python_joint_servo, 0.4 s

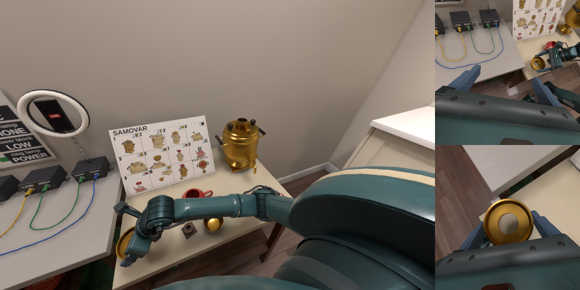R joints 37 19 -65 111 -147 73 16, 399 64 69, 32 48 -82, 83 -55 0, 95. L joints -6 63 38 123 -83 87 -17, 389 353 316, 53 -48 -70, -67 -74 0, 110. Torso joints 326. Base. Camera 103 -47 570, 68 -44 -58, -55 -84 0
right.servo_j([0.637, 0.326, -1.130, 1.936, -2.566, 1.276, 0.288])
right.gripper.move(0.095)
left.servo_j([-0.101, 1.099, 0.672, 2.154, -1.445, 1.510, -0.301])
left.gripper.move(0.110)
torso.move(0.326)
base.move(0.000, 0.000, 0.000)

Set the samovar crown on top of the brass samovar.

right.servo_j([0.668, 0.494, -0.973, 2.120, -2.474, 1.407, 0.395])
right.gripper.move(0.092)
